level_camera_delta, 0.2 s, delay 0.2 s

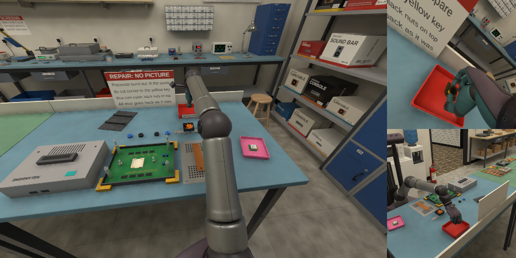R -28 426 801, 0 100 0, -9 0 100, 12, tips 18 28 107, 17 65 108, 6 45 63, -10 42 56, -22 42 51. Base. Head -24 37. Camera 1341, 0 61 80, 100 0 0

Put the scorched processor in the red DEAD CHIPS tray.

R500524500500500500488t501506498i501493497m500499501r499500501l500500500 B500500500
